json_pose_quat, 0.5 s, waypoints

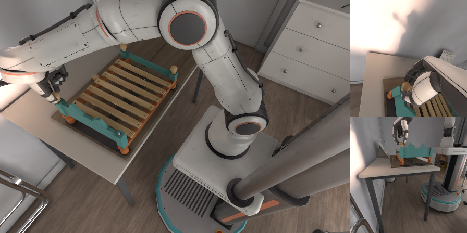R 682 248 988, -1 0 -100, 84 -55 -1, 32, tips 21 39 177, 34 93 178, 9 93 178, -14 57 92, -31 57 82. Base. Camera 81 421 1617, 24 -48 -84, -83 -55 8
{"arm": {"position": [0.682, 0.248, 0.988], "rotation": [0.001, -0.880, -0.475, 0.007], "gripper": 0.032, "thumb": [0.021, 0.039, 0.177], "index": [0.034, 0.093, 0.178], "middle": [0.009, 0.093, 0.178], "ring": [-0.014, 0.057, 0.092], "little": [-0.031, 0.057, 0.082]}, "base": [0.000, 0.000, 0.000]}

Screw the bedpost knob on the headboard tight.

{"arm": {"position": [0.682, 0.248, 0.989], "rotation": [0.003, -0.755, -0.656, -0.001], "gripper": 0.012, "thumb": [0.021, 0.045, 0.176], "index": [0.033, 0.087, 0.178], "middle": [0.009, 0.087, 0.177], "ring": [-0.014, 0.057, 0.094], "little": [-0.030, 0.056, 0.084]}}
